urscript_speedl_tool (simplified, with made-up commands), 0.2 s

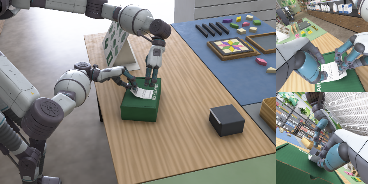R -54 821 1213, 71 69 -14, 67 -72 -17, 0, tips 22 47 153, 29 62 155, 6 66 153. L 20 788 1210, -23 97 -8, -5 7 100, 26, tips 21 -35 153, 30 -81 154, 6 -81 154. Base. Camera 941, -2 58 82, 100 4 0

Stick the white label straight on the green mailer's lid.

right: speedl(in_tool([0.000, -0.004, -0.003, 0.00, 0.00, 0.00]), a=5)
right: rq_move(255)
right: set_thumb([0.000, 0.000, 0.000])
right: set_index([0.000, 0.000, 0.000])
right: set_middle([0.000, 0.000, 0.000])
left: speedl(in_tool([0.000, 0.000, 0.000, 0.00, 0.00, 0.00]), a=5)
left: rq_move(200)
left: set_thumb([0.000, 0.000, 0.000])
left: set_index([0.000, 0.000, 0.000])
left: set_middle([0.000, 0.000, 0.000])
set_base([0.000, 0.000, 0.00])
